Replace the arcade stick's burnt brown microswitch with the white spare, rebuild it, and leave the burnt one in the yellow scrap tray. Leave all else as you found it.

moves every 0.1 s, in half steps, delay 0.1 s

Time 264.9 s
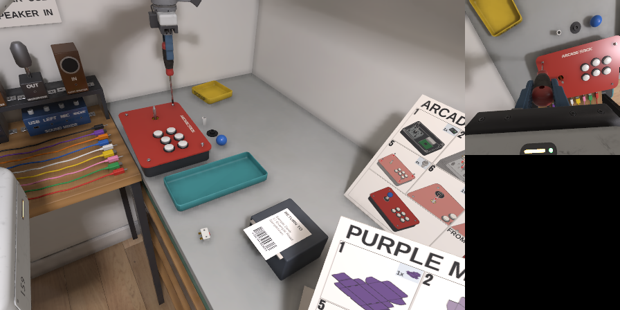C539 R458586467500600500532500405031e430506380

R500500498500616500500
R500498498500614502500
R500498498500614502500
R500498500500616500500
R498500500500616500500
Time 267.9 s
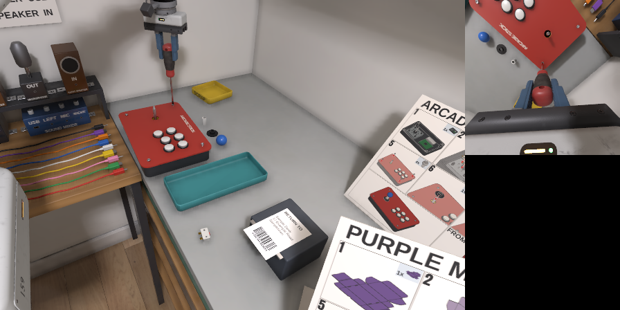C539 R458588466500600500401500511031e430506380

R500502502500384498500
R500502502498384498500
R500502502500384500500
R500502500500384500500
R500502500500384498500
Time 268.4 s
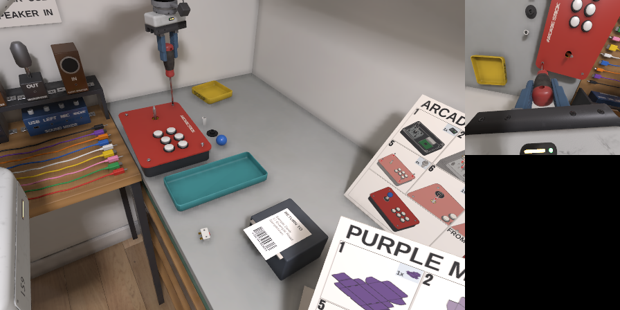C539 R458588467500600500444500417031e430507381

R500502502500384498500
R500502502500384500500
R500502500500384500500
R498502500500384498500
R498502500500392498500
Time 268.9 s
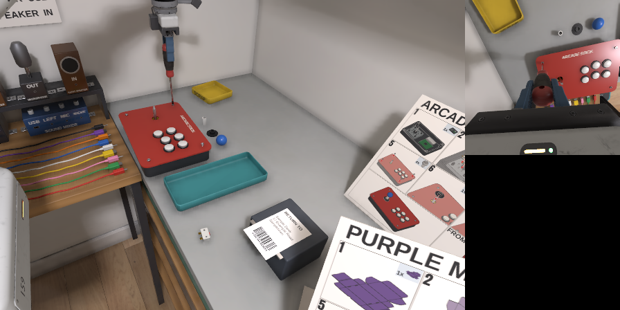C539 R458588467500600500546500411031e430507381

R500502500500432500500
hold
hold
hold
R500494500
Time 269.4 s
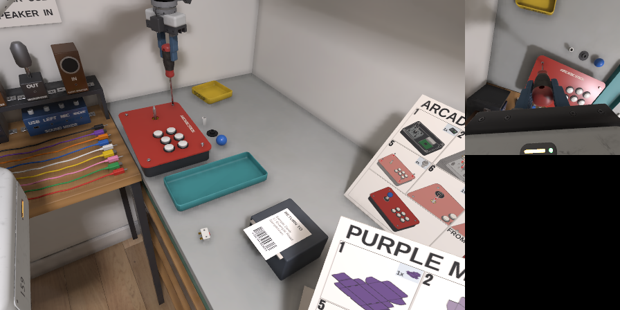C539 R458588467500600500584500446031e430507381

R500488500500508500500
R500488500500548500500
R500494500500592500500
R500498500500612502500
R500498498500616502500
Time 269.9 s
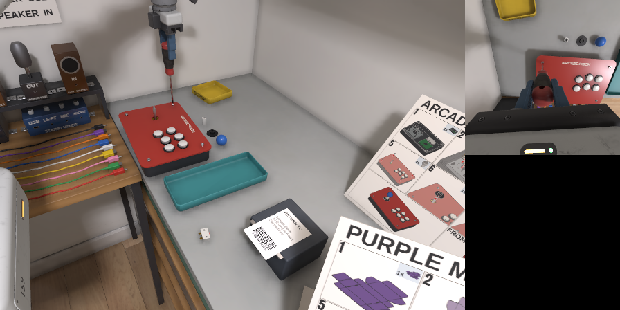C539 R458586467500600500552500414031e430506380

R502498498500616500500
R500498498500616500500
R500500500500616502500
R500498498500616502500
R500498498500616500500
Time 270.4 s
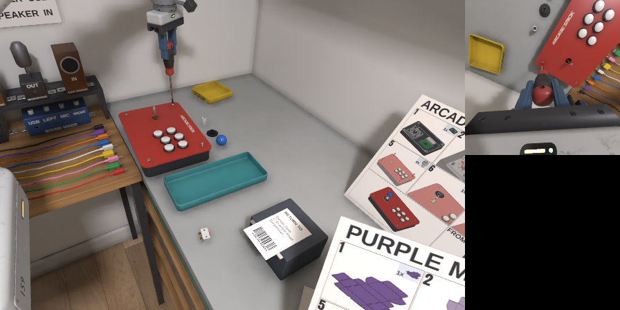C539 R458586467500600500458500409031e430506380

R498498498500616500500
R498500500500616502500
R500500500500616502500
R500498500500616502500
R498498498500616502500
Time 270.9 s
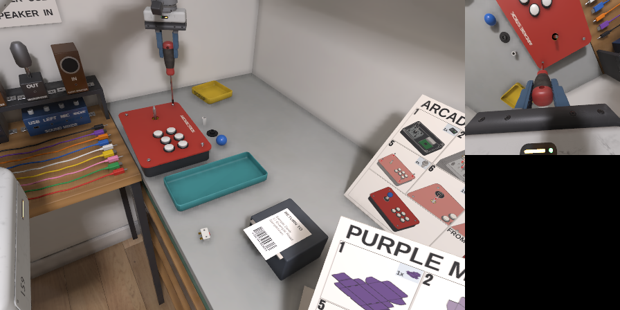C539 R458586466500600500400500505031e430506380

R498498498500616500500
R498500500500616500500
R498498502500616502500
R500498502500616502500
R500500500500616500500
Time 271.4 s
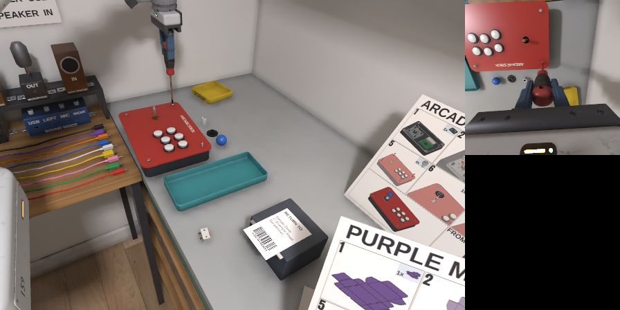C539 R458586467500600500458500591031e430506380

R498500500500616500500
R498498500500616500500
R500500500502608500500
R500506500502568500500
R500510500500516500500
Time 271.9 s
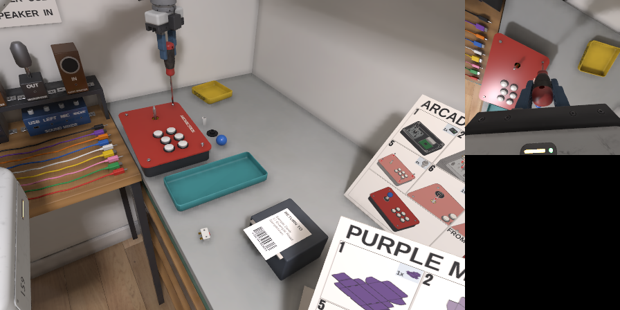C539 R458587467500600500555500584031e430506380

R500508500500456500500
R500504500500408500500
R500502498500388500500
R500502500500384498500
R500502500500384498500
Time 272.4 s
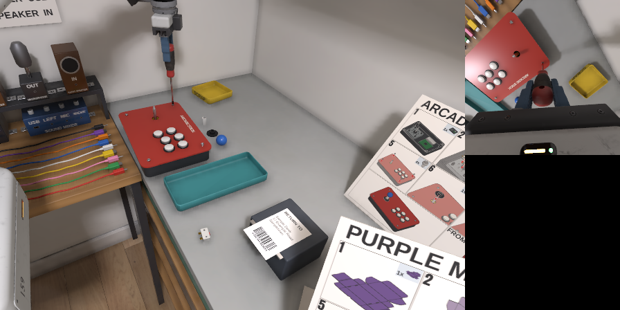C539 R458588466500600500495500600031e430506380

R500502500500384500500
R500502500500384500500
R500502500500384500500
R500502500500384498500
R500502500500384498500
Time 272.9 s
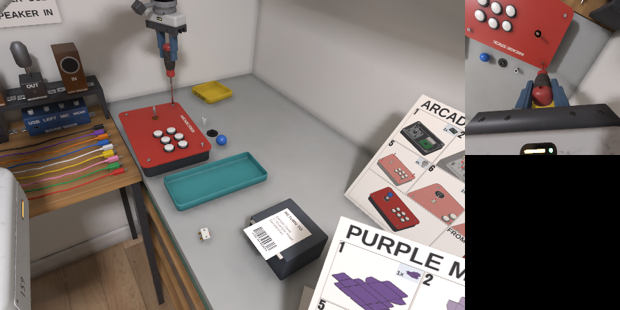C539 R458588466500600500410500543031e430506380

R500502500500384500500
R502502500500384500500
R500502500500384500500
R500502500500384498500
R500502502500384498500
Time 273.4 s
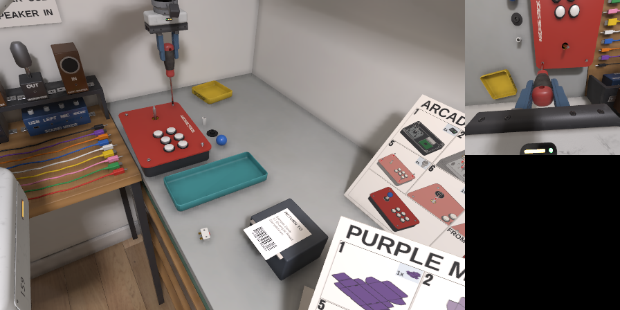C539 R458588466500600500420500440031e430506380

R500502502500384498500
R500502502500384498500
R500502500500384498500
R500502502500384498500
R500502502500384500500
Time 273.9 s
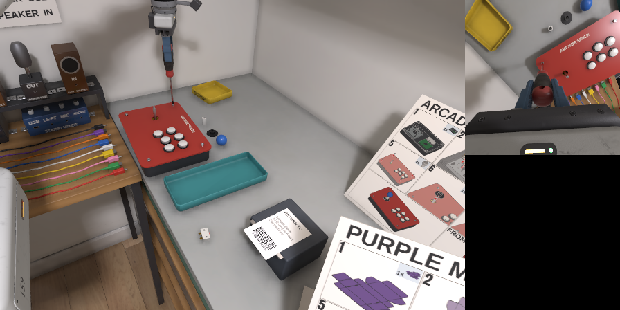C539 R458588467500600500505500400031e430506381

R500502500500384500500
R498502500500392498500
R498502500500432498500
R500502500500476500500
hold
